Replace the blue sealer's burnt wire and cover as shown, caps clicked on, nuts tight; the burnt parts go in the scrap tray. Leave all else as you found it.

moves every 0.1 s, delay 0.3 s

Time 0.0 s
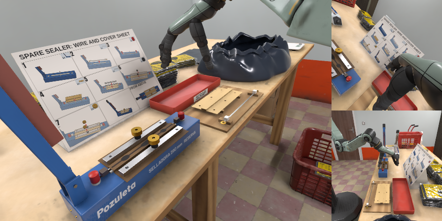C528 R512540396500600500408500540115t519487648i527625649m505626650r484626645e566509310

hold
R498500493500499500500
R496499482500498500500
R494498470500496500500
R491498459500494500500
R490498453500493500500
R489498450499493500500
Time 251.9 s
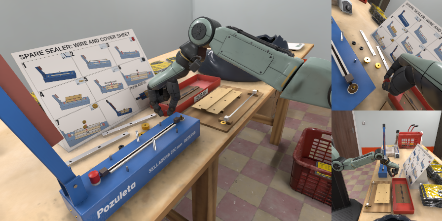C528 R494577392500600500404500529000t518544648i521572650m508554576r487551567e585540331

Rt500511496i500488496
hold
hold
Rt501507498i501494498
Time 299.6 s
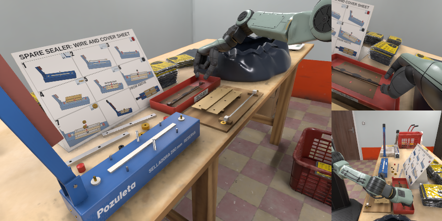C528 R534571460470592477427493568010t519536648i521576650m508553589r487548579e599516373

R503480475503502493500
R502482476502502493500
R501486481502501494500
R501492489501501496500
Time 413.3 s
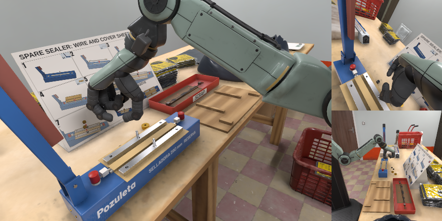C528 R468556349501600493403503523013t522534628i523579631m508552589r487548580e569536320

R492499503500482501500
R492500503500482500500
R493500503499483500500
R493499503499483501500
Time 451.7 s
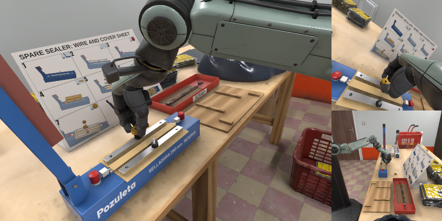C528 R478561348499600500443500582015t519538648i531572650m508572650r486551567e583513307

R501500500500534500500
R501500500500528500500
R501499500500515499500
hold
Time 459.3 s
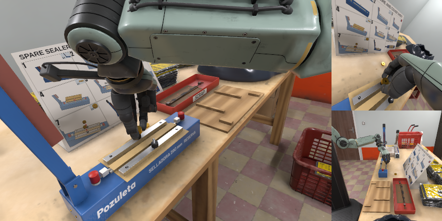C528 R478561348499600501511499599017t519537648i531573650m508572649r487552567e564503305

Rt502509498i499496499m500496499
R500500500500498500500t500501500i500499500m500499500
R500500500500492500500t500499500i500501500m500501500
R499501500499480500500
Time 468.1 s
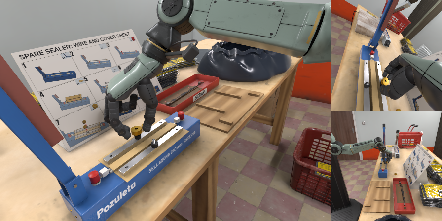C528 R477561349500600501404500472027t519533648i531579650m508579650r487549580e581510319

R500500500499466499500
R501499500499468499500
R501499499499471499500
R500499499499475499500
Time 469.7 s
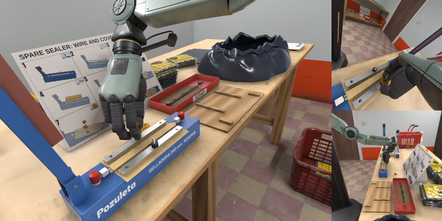C528 R477561349500600500477500403023t519535648i531577650m508577650r487549580e551482338

R500500500500503500500t501505499i500499499m500498499r500500499
R500500500500511500500t502512497i499497498m500496497r500500497
R500500500500520500500t502515496i499496498m500495497r500500496
R501499500500526500500t501511497i499496499m500496498
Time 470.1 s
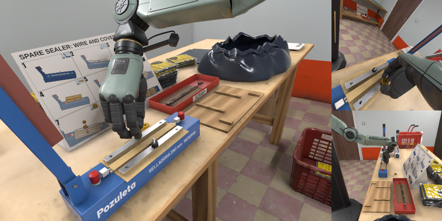C528 R477561348500600500473500404020t519534649i531573650m508573650r487549580e553484337

R501499499500530500500t502512497i499495499m499495498r500500497
R501500499500533500500t502513497m499494498r500500497
R501500499501535500500t502514496i499494498r500500497
R500500499501536501500i499493498m500493498r500501497
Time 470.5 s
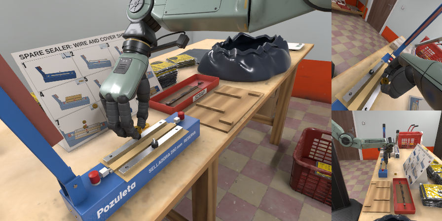C528 R477562349501600500444500417018t519537648i531574650m508574649r487549576e561494333

R500500499500536501500r500501497
R500500499500534501500r500501497
R500500499501533500500
R500500499501532500500t503514496r500501497
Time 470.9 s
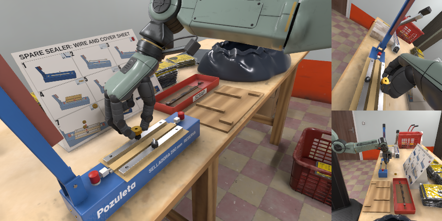C528 R478562349501600500409500458017t518538648i531574650m508573650r487549572e575506324

R500500499501530500500
R500500499501529500500
R500500499501529500500
R500500499501529500500
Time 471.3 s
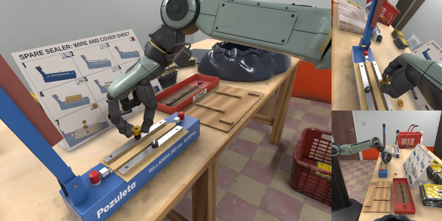C528 R478562349500600499400500506017t518537648i531574650m508573650r487551568e584512315

R500500499501530500500
R499500499501530500500
R499500499501530499500
R499500499500531499500
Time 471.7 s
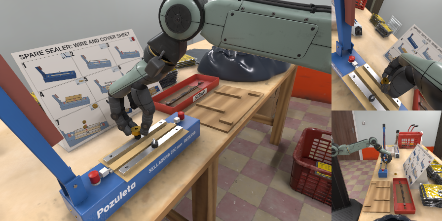C528 R478562349500600500413500549017t519537648i531574650m508573650r487551567e587514310

R499500500500532499500
R499500500501534499500
R499500499501535499500
R499500499501536499500
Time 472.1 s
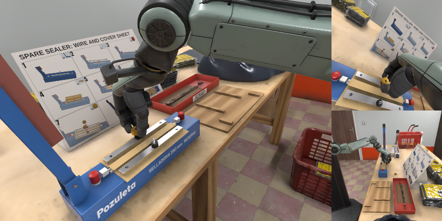C528 R478562348500600499444501583017t519537648i531574650m508573650r487551567e583513307

R499500500500535499500
R499499500500525499500
R499499500500511499500
hold
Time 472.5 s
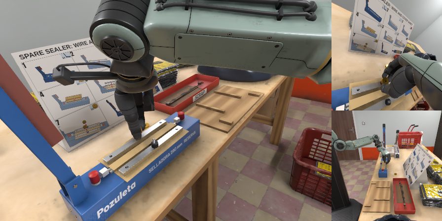C528 R478562348499600500495500600017t519537648i531574650m508572650r487551567e571507305

hold
Rt501510498i499495499m500496498r500501500
R499500500500496500500t500503500i500499500m500499500r500501500
R500500500500484500500t500499500i500501500m500501500r500499500
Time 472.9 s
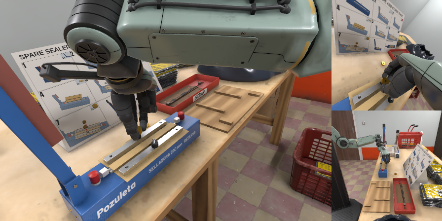C528 R478562348500600500511500599017t519537648i531574650m508572650r487551567e564503306

R500500500500471500500r500499500
R500500500500466500500i500501500m500501500
R501500500500465500500t500499500i500501500m500501500
R501500500500465500500t500497500i500503500m500504500
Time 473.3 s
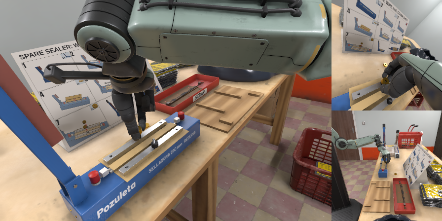C528 R478562348500600500494500600019t519536649i531575650m508574650r487551567e567505305

R500501501500467501500
R500501500499469501500
R500500500499470501500i500501500m500503500r500499505
R501500500500471501500i500501500m500502500r500498507
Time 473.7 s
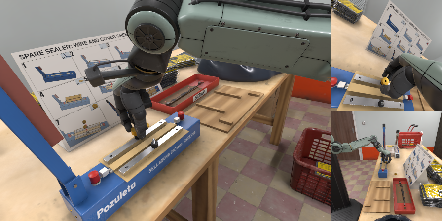C528 R478561348501600500444500583024t519534648i531577650m508576650r487551567e580511306

R501500501500471500500r500498509
R501500500499471500500t501500500r500499507
R500500500499471500500r500500505
R500501501499471500500
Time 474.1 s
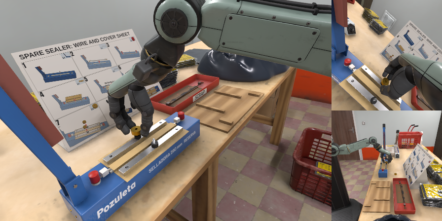C528 R478562348501600501413500550027t519533648i531579650m508579650r487549573e586514309

R500501501499470500500
R500500500499470500500
R500500500499469500500
R500500500499468499500
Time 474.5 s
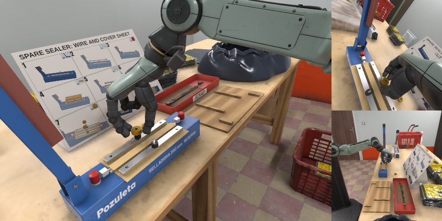C528 R477562349500600501400500507027t520533648i531579650m508580650r487548579e586513313

R500500500499466499500
R500500500499464499500
R500500500499464499500
R500499500499466499500
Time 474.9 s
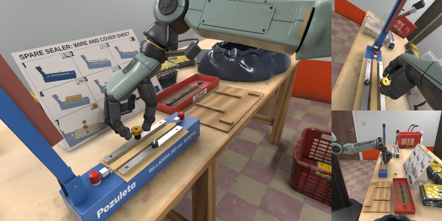C528 R477562348500600501409501459027t520533648i531579650m508580650r487548579e579509321

R501499500499467499500
R501499500499471499500
R500499500499475499500
R500500499500478499500
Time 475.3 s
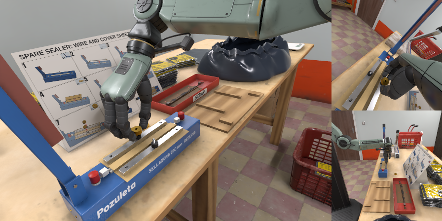C528 R477562349500600501442501418027t520533648i531579650m508580650r487548579e566498331

R500499499500486499500
hold
R501499500500499500500
hold
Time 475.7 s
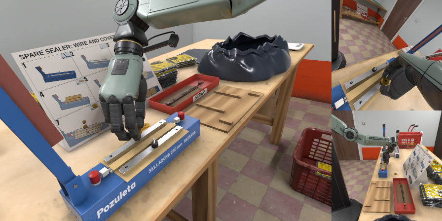C528 R477562348500600500475500403027t520533648i531579650m508580650r487548579e553484337

Ri500499500m500499500
R500500501500502500500t500504500i500495500m500495500
hold
R501500500500502500500t500504500i500495500m500495500
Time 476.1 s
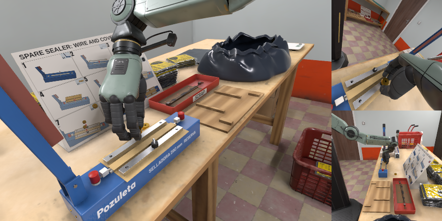C528 R477562348500600500478500403027t520533648i531579650m508580650r487548579e551482338

R501500500500503500500t500499500i500495500m500495500
R501500500500503500500i500499500m500499500
R500500500500503500500t501505499i499498499m500498499
R500500501500510500500t501512497i499495498m500495497r500500497
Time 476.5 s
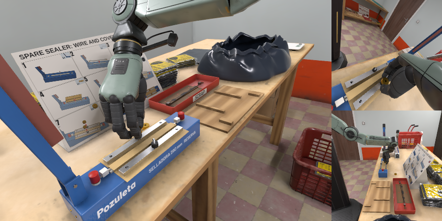C528 R477562349500600500475500403020t519536649i531574650m508575650r487548579e552483338

R500500501500519500500t501513497i499494498m500494497r500500496
R501500500500525501500t501509498i499495498m500495498
R501500500500530501500t501509498i499494498m500495498r500500497
R500500500500533500500t502511497i499493498m500494498r500500497
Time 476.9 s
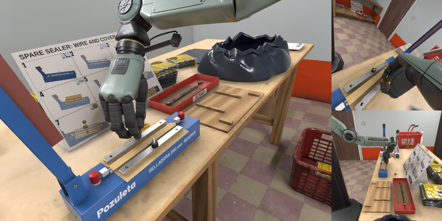C528 R477562349501600500463500407017t519537648i531573650m508573650r487548578e555487336

R500500500500535500500t502512497r500500497
R500500500500536500500i498493498r500501497
R500500500501536501500m499494497r500501497
R500500499501534501500r500501497
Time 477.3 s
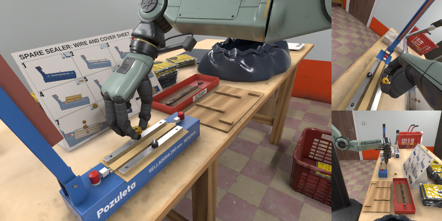C528 R477562349501600500425500434016t519538648i531573650m508573650r487549573e568500329

R500500500500532500500
R500500500500531500500r500501498
R500500500501530500500
R500500500501529500500
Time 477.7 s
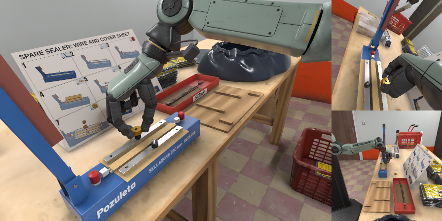C528 R478562348500600500402500482016t519538648i531573650m507573649r487550570e581510319

R500500500501529500500t503513496m500495498r499501499
R500500500500530500500
R500500500500530500500
R500500500501529500500
